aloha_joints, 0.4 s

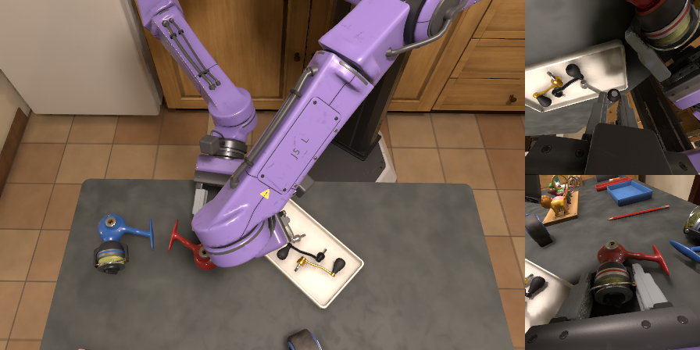R joints 62 22 84 91 -22 51 74, 600 65 23, 81 43 -39, 47 -88 0, 56. L joints 109 -12 -4 50 50 -111 9, 535 149 71, -54 -4 -84, -42 -85 31, 17. Torso joints 718. Camera 778 302 713, -39 -30 -87, -60 80 0
[1.896, -0.205, -0.068, 0.876, 0.866, -1.931, 0.154, 0.18, 1.088, 0.379, 1.475, 1.586, -0.380, 0.895, 1.285, 0.60, 0.718]

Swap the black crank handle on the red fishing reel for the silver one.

[2.163, -0.189, -0.062, 1.188, 0.803, -1.643, -0.163, 0.00, 1.087, 0.379, 1.475, 1.585, -0.382, 0.895, 1.286, 0.49, 0.718]
